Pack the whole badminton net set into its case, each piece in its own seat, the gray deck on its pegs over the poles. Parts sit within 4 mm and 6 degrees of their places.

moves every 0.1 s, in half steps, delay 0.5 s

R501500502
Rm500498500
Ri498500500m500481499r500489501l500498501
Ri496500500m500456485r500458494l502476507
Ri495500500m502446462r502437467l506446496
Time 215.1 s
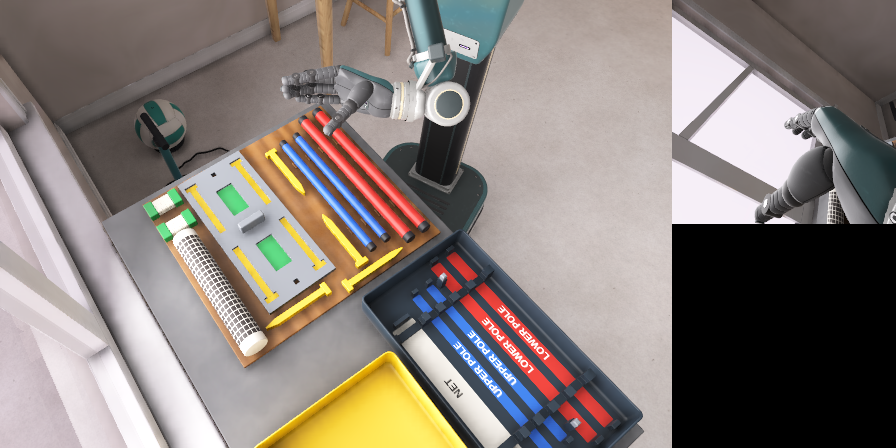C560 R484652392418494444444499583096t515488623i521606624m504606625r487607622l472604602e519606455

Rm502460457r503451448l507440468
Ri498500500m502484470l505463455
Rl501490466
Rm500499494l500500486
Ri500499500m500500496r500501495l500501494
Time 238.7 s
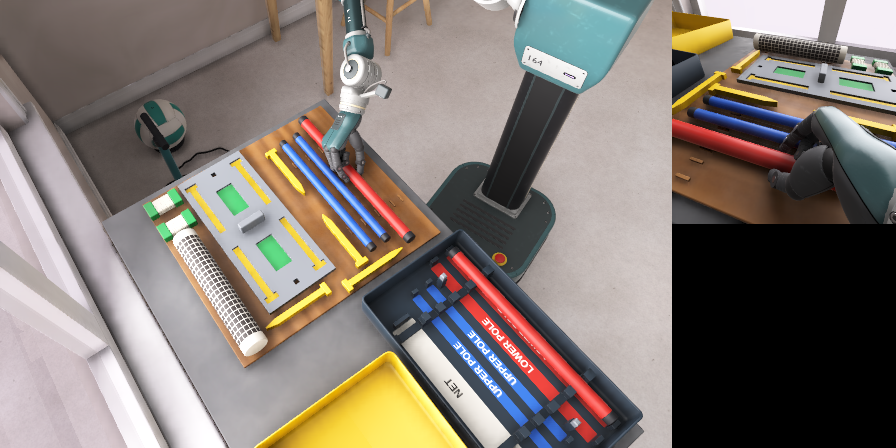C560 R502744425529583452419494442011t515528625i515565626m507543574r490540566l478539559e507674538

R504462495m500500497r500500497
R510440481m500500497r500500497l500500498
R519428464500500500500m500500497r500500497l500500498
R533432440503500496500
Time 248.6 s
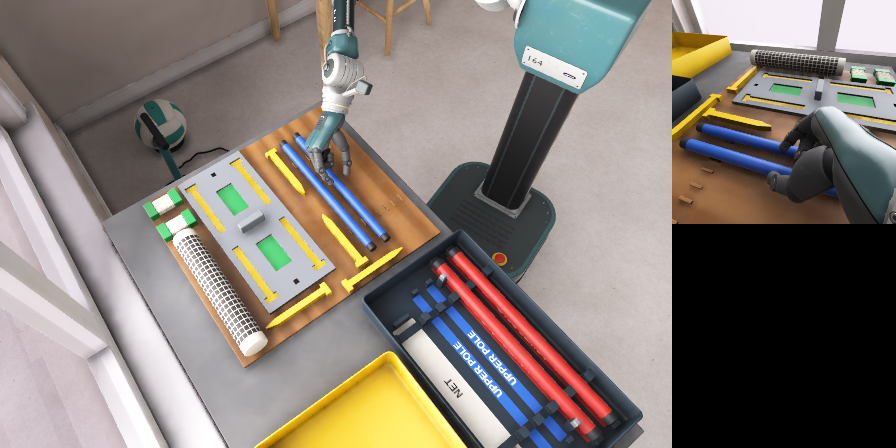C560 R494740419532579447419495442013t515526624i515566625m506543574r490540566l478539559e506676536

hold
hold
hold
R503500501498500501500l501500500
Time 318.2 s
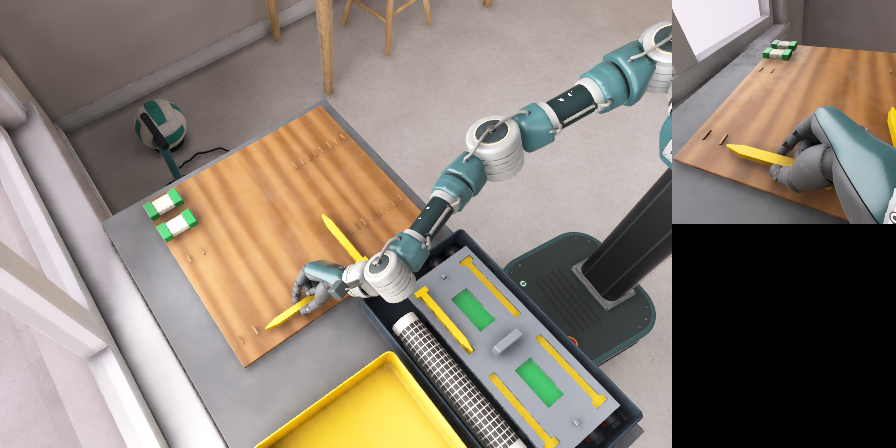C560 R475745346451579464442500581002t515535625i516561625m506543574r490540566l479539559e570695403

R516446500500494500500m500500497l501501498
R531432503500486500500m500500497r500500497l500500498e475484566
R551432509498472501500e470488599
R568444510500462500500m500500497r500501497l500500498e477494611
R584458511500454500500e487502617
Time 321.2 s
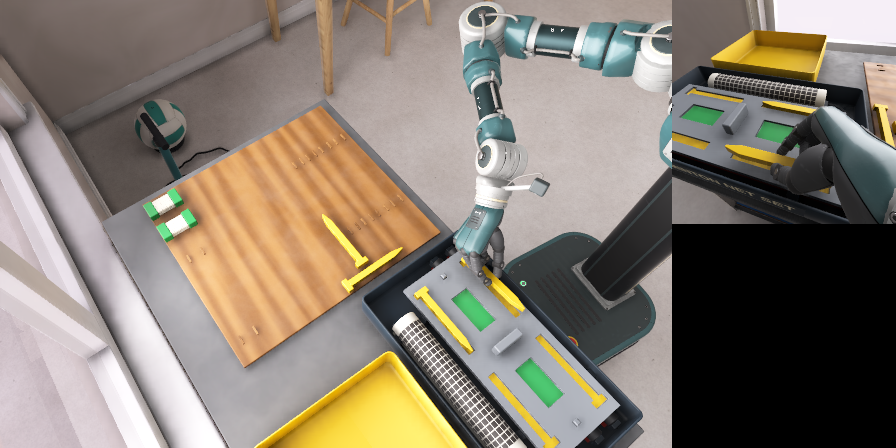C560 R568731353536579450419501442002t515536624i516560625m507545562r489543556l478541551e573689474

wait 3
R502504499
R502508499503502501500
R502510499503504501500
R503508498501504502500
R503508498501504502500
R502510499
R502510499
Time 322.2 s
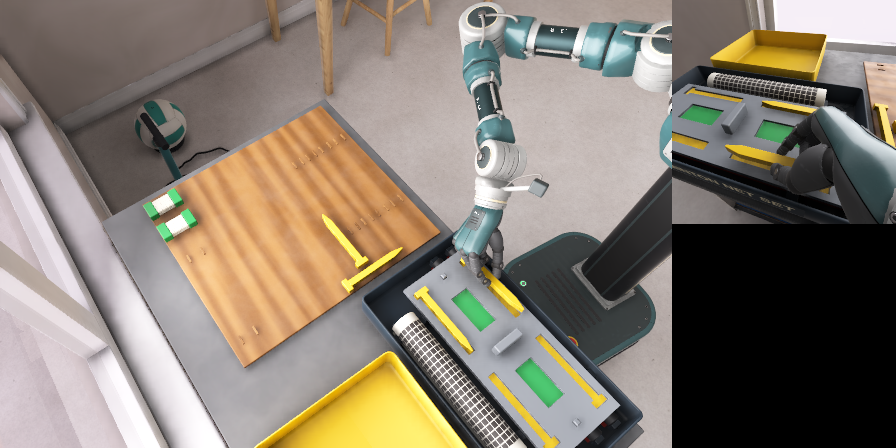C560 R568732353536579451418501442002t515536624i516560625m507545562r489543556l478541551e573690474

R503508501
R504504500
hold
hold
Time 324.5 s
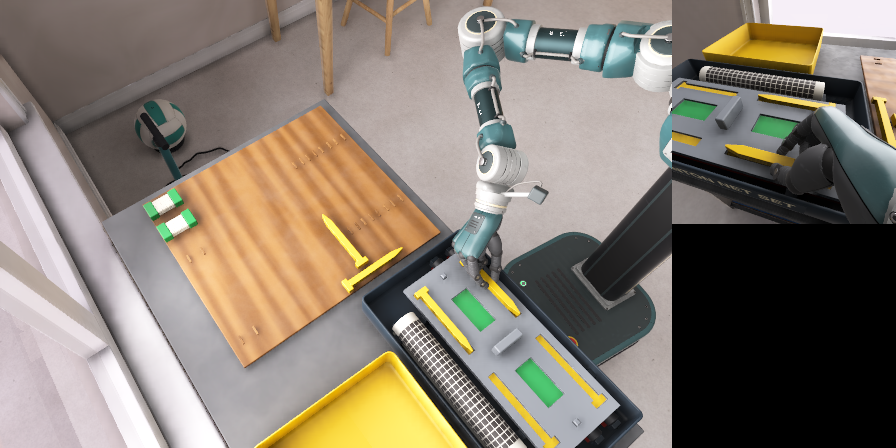C560 R568735353535580451417502445002t516535624i516560625m507545562r489543556l478541551e574692473

R503498498t499498500i500501500
R503484501t500497500i500502499
R495470503t500496500i500502499
R470458512t500494500i500504500m500499504r500500503l500499501
R443458525i499502501m500499506r500499503l501498505
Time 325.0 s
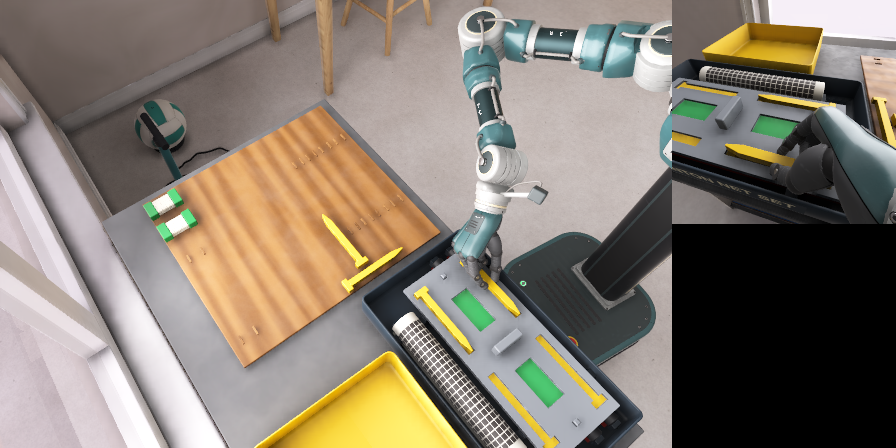C560 R568735353535580451417502445003t516535625i516561626m507545562r489543556l478541551e574692473

R418466534497498499500t499497500m500500507r500498507l500499504
R403478540496498497500i499500500m500500503l500499503
R396486544496498497500m500500502r500500503
R395490545496498497500m500500502r500500502l501500502
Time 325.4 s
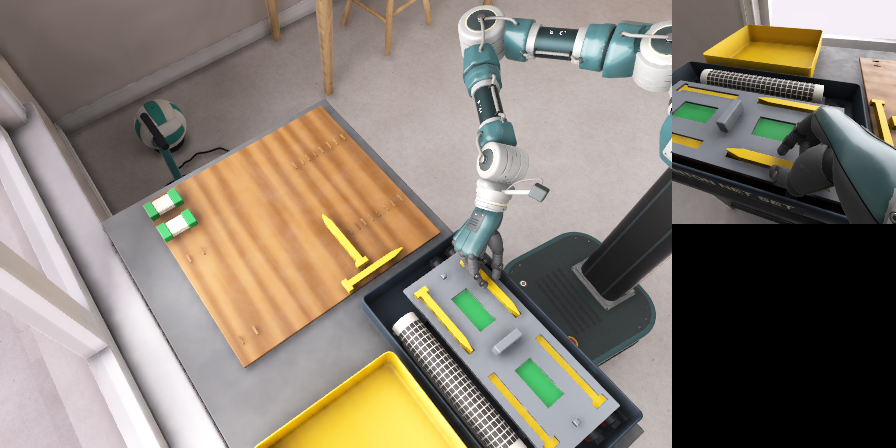C560 R567731354535580451417502444008t516532625i516563625m507545563r489543556l478541551e573689474

R395494545495500498500r500500502
R396500544496500500500m499500502l501500502e496504493
R398504543497498499500m499500502r500500502e490506483
R398506543497498499500m500500502l500500502
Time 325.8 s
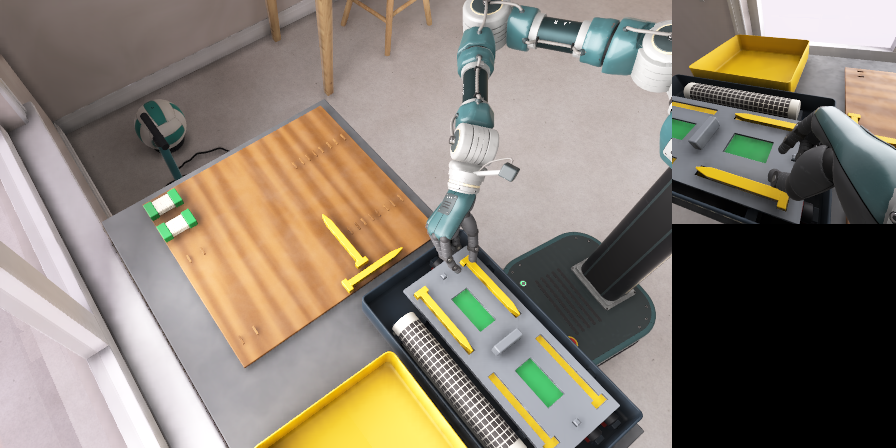C560 R549725361536579450417502444012t515528625i515565626m507544569r490541563l478539556e575684479

R398514543496498497500m500500502
R400522542m500500502
R410536536497500499500
R427548529496500500500l501500500
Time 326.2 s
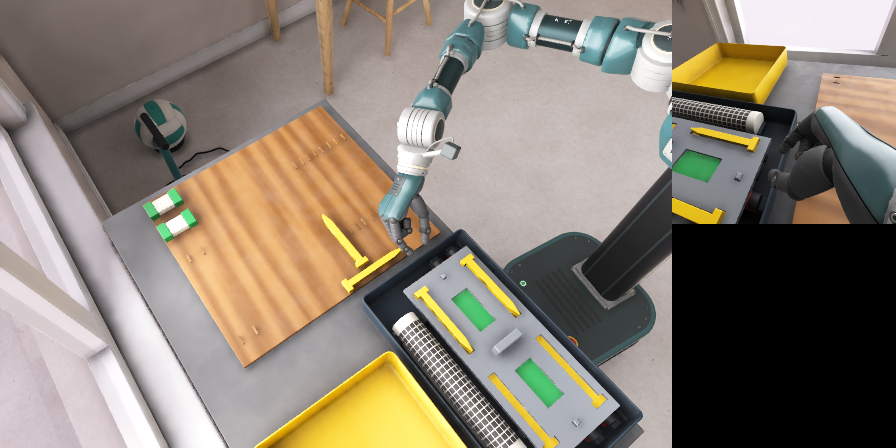C560 R527725370537577448418502443012t515528625i515566625m506544572r490541565l478539558e574684477

R454552521
R478546510
R495528503
R501512502
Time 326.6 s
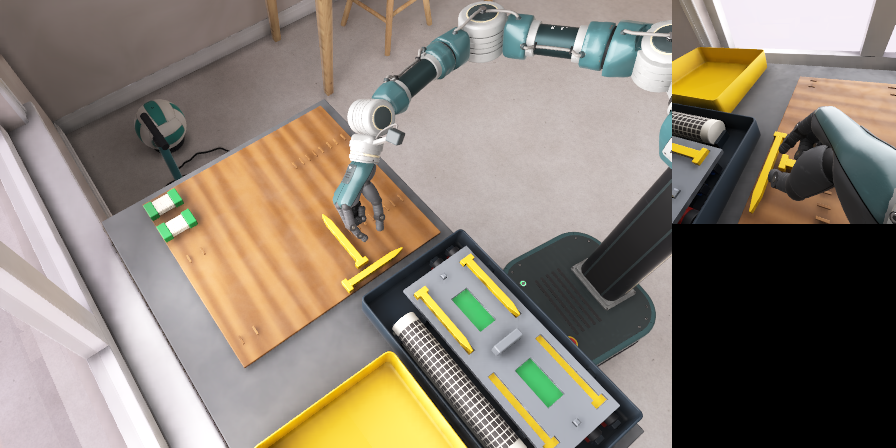C560 R506728379540575447419502442012t515528625i515566625m506543574r490541566l478539559e570689468

hold
hold
hold
R503510498
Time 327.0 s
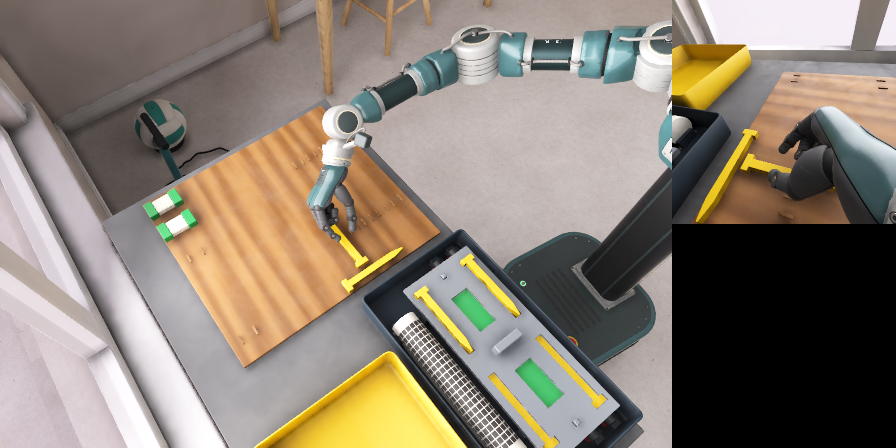C560 R497738382540574445419501442012t515528625i515566625m506543574r490541566l479539559e569694461

R503520498503500501500
R503524498
R502518499
R503514501
R504512500
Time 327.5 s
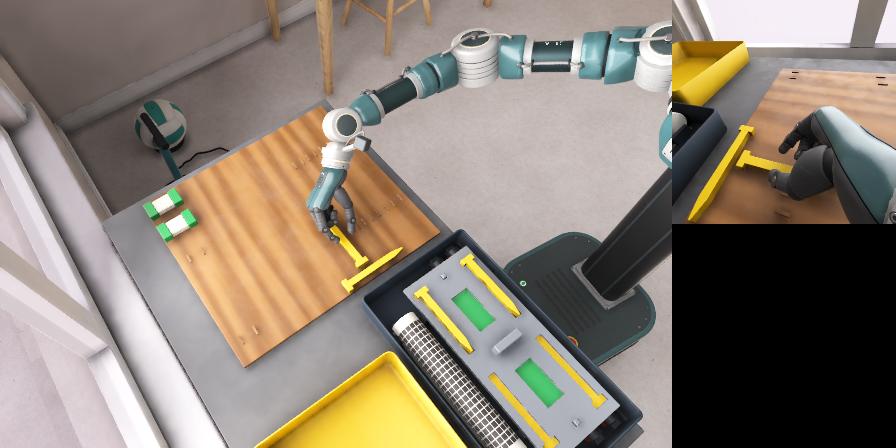C560 R497739383540574445419501442012t515528625i515566625m506543574r490541566l479539559e569695461

hold
hold
R502498499
hold
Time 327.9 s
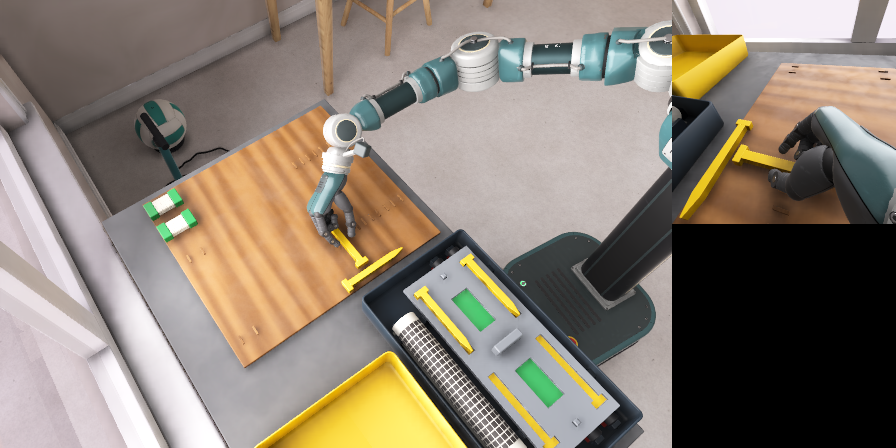C560 R497744382539575446419501442012t515528625i515566626m506543574r490541566l479539559e569697460

hold
Rt500503500i500497500
Rt500506500i500495500
Ri501495500
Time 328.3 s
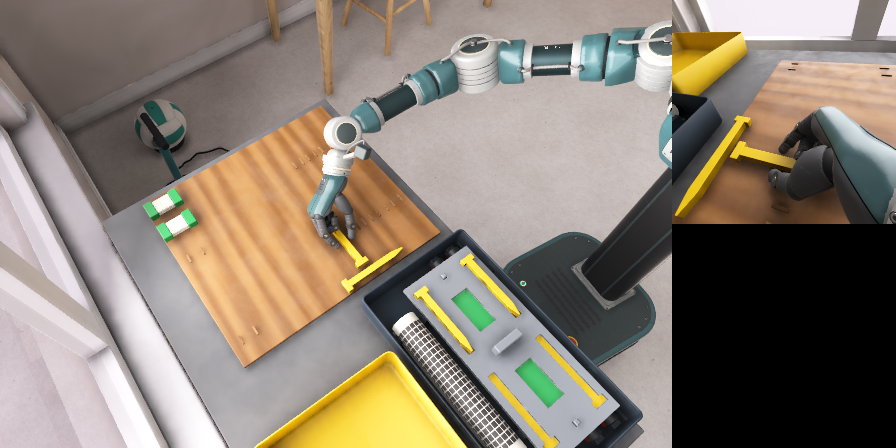C560 R497745383539575446419501442012t515528625i515566625m506543574r490541566l479539559e569697460

Rt500505500i501494500
R503498498t500505500i501494500
Rt500501499i500498499
Rt500505498i500495498m500500499r500500499
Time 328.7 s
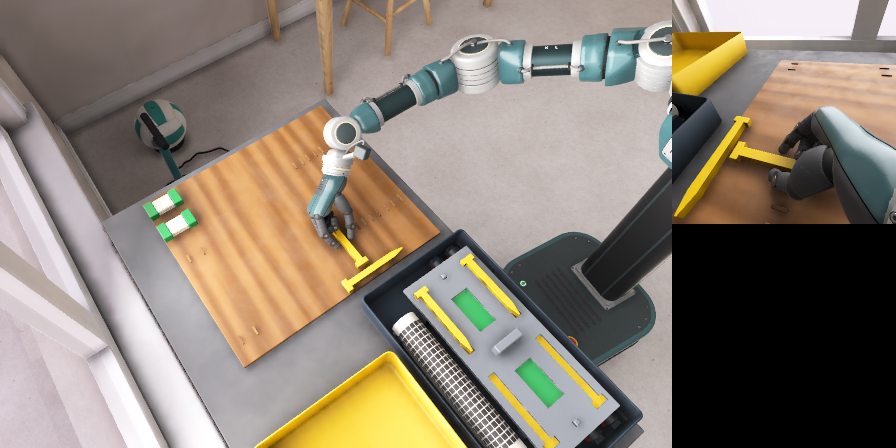C560 R497745383539575446419501442008t515530625i515563626m506543574r490541566l479539559e569697460

Rt501510496i501491496m500500497r500500497l500500497
R504494500t501511497i502490497
R504482500m500500497r500500497l501500497
R504466500m500500497r500500497l501501498
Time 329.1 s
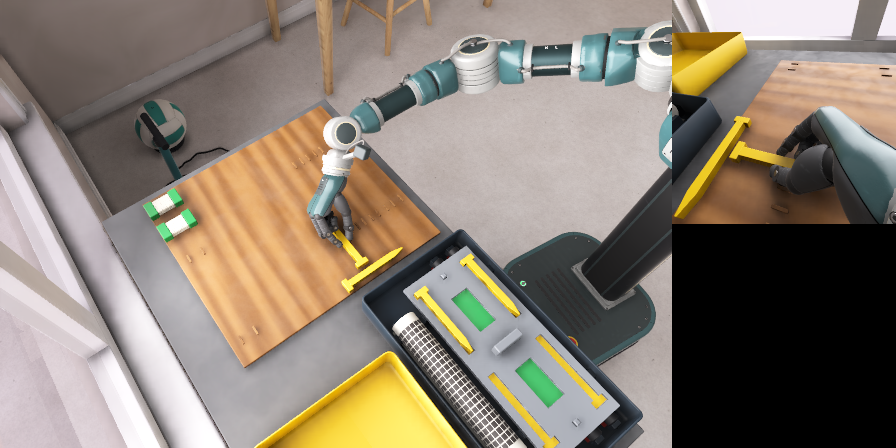C560 R497745382539575446419501442003t515533625i516559626m506543574r490541566l479539559e569697460

R512444493m500500497l501501498e498472517
R525430484m500500497r500500497l500500498e498462526
R547424469m500500497l500500498
R566432454m500500497r500501497l500500498
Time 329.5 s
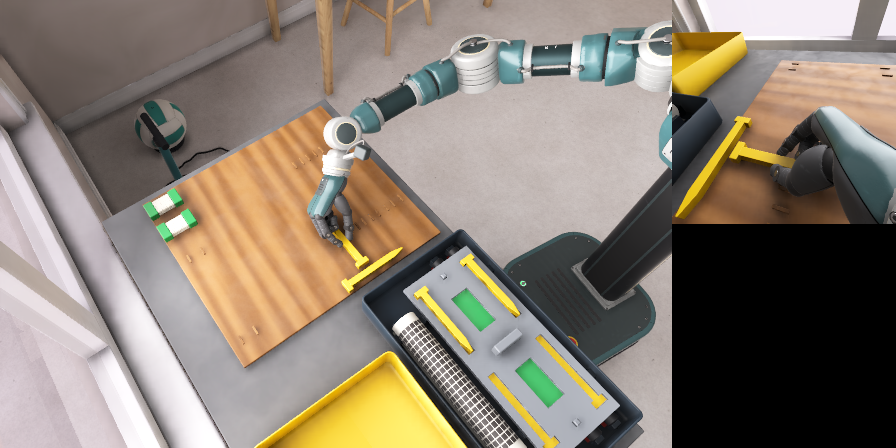C560 R497744382539575446419501442002t515534624i516559625m506544571r490541563l479539556e569697460

R581448444
R587464438m500500497r500501497l500501498
R590478436
R592486435
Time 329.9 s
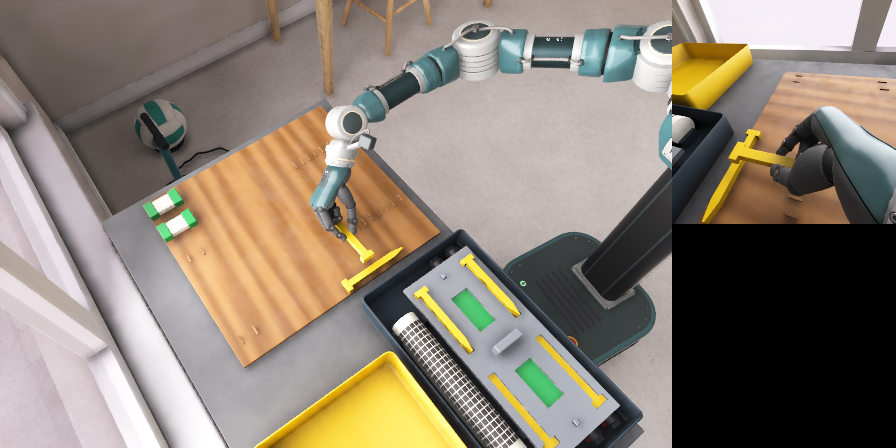C560 R501732379539575446419501442002t515535624i516559625m506544568r490540560l479540554e570690466

R592492435m500501498r500501499e498488501
R592496435e494486494
R594500434e491492484
R594498434e489494481
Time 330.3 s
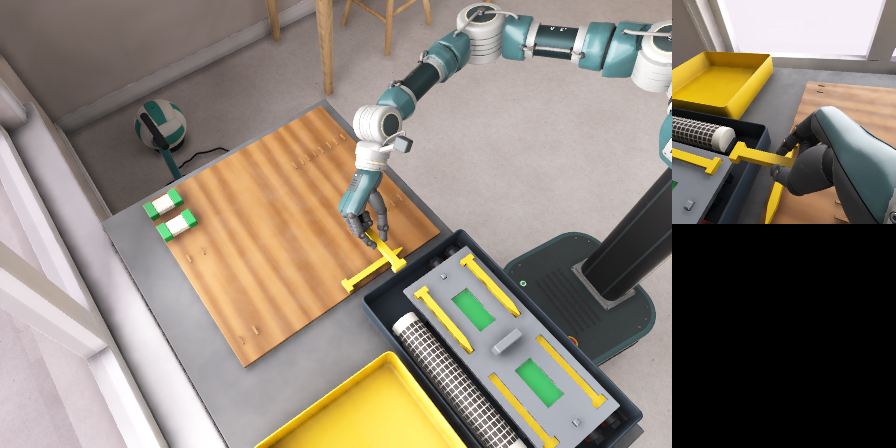C560 R518724367539575446418501442002t515535624i516559625m506544564r490542557l478541551e571686471

R594498434
R594498434
R593500432
R591500433
